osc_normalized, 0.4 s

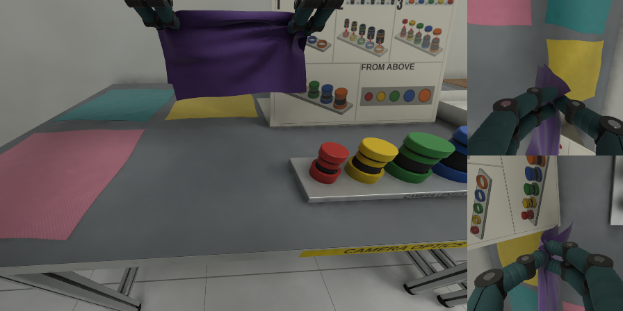R 484 -95 200, 43 1 -90, -90 -1 -43, 0, tips 0 -7 143, 12 9 146, -12 7 144. L 474 96 197, 43 0 -90, 90 0 43, 0, tips 0 20 143, 12 7 143, -12 7 143. Base. Head 0 40. Camera 190 1 196, 77 0 -64, 0 -100 0

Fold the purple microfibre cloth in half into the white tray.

[0.000, 0.000, 0.000, 0.000, 0.000, 0.000, 1.00, 0.000, 0.000, 0.000, 0.000, 0.000, 0.000, 0.000, 0.000, 0.000, 0.000, 0.000, 0.000, 0.000, 0.000, 0.000, 1.00, 0.000, 0.000, 0.000, 0.000, 0.000, 0.000, 0.000, 0.000, 0.000, -0.008, -0.257, 0.005, 0.000, 0.000]
